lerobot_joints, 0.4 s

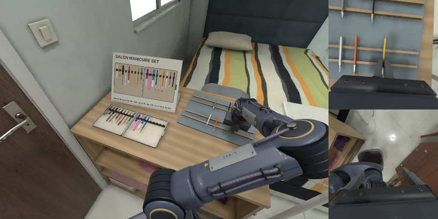R joints 24 -25 26 104 -9 98 -2, 241 -260 322, 0 0 -100, 0 -100 0, 110. L joints -29 62 -81 95 59 45 -22, 518 399 32, 23 19 -95, 65 -76 0, 6. Torso joints 443. Base. Head 67 44. Camera 4 75 660, 28 66 -70, 92 -39 0
{"right_j1.pos": 24.5, "right_j2.pos": -24.8, "right_j3.pos": 26.3, "right_j4.pos": 104.4, "right_j5.pos": -9.4, "right_j6.pos": 98.0, "right_j7.pos": -1.6, "right_grip.pos": 100, "left_j1.pos": -28.6, "left_j2.pos": 61.9, "left_j3.pos": -80.7, "left_j4.pos": 95.4, "left_j5.pos": 59.1, "left_j6.pos": 45.5, "left_j7.pos": -22.2, "left_grip.pos": 5, "t1.pos": 442.8, "forward.pos": 0.0, "left.pos": 0.0, "turn_left.pos": 0.0, "pan.pos": 67.2, "tilt.pos": 44.3}

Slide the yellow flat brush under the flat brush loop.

{"right_j1.pos": 24.4, "right_j2.pos": -24.9, "right_j3.pos": 26.2, "right_j4.pos": 104.4, "right_j5.pos": -9.4, "right_j6.pos": 97.9, "right_j7.pos": -1.6, "right_grip.pos": 100, "left_j1.pos": -29.3, "left_j2.pos": 62.0, "left_j3.pos": -82.0, "left_j4.pos": 95.2, "left_j5.pos": 59.1, "left_j6.pos": 46.7, "left_j7.pos": -22.1, "left_grip.pos": 0, "t1.pos": 443.2, "forward.pos": 0.0, "left.pos": 0.0, "turn_left.pos": 0.0, "pan.pos": 67.2, "tilt.pos": 44.3}
